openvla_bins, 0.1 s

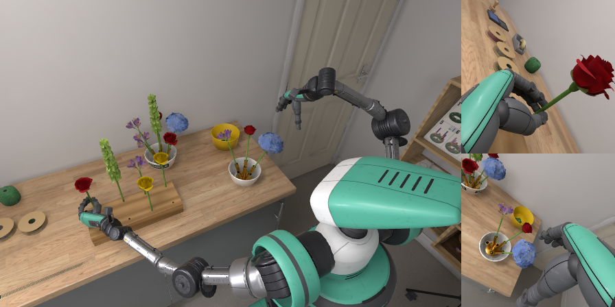R 209 -131 1029, -5 72 69, -47 -63 62, 96, tips 15 -12 123, 21 106 124, 4 106 125, -13 107 122, -28 104 102. L -562 189 1140, -34 -57 75, 94 -21 27, 3, tips 15 -37 124, 24 -54 125, 6 -54 126, -10 -41 61, -21 -40 56. Base. Camera 1091, 5 -72 -69

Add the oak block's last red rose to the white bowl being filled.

128 128 128 128 128 128 255 128 128 128 128 128 128 128 128 128 128 128 128 128 128 128 128 122 122 128 128 128 0 129 127 128 128 128 128 128 128 128 128 128 126 128 128 128 128 128 128
